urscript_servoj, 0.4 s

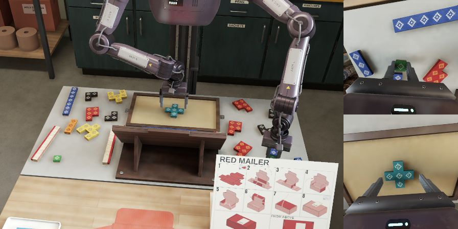R joints 18 25 -83 102 -62 -66 143, 168 -22 42, 0 0 -100, 0 -100 0, 101. L joints 68 48 -122 65 -40 5 100, 454 406 29, 0 0 -100, -22 -97 0, 29. Torso joints 930. Base. Camera 1594 49 1204, -76 -4 -65, -8 100 2
servoj([0.3195, 0.4427, -1.4540, 1.7723, -1.0747, -1.1561, 2.4923]) # right
rq_move(20) # right
servoj([1.1910, 0.8438, -2.1232, 1.1369, -0.6998, 0.0791, 1.7525]) # left
rq_move(188) # left
set_torso([0.930])
set_base([0.000, 0.000, 0.0000])

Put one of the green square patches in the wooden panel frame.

servoj([0.3550, 0.6542, -1.5419, 1.9485, -0.9682, -1.1181, 2.3874]) # right
servoj([1.2506, 0.9676, -2.1322, 1.5278, -0.7382, -0.1455, 1.9372]) # left
rq_move(202) # left
set_base([0.000, 0.000, -0.0001])
